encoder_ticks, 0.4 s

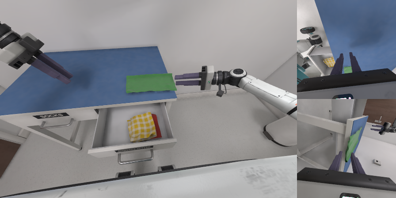R joints 43 62 -53 83 144 -50 -4, 556 -223 767, 38 87 -31, 0 34 94, 36. L joints 114 55 -111 76 -54 82 112, 527 298 860, 3 -42 -91, 100 8 0, 25. Torso joints 184. Base. Head -7 52. Camera 145 -9 1147, 62 -7 -78, -12 -99 0
2535,2754,1445,2992,3687,1479,2001,36,3343,2675,782,2915,1438,2983,3325,25,184,0,0,2048,1969,2636

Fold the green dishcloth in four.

2542,2733,1435,3011,3661,1513,2026,36,3343,2675,782,2915,1439,2983,3325,25,184,0,0,2048,1969,2636
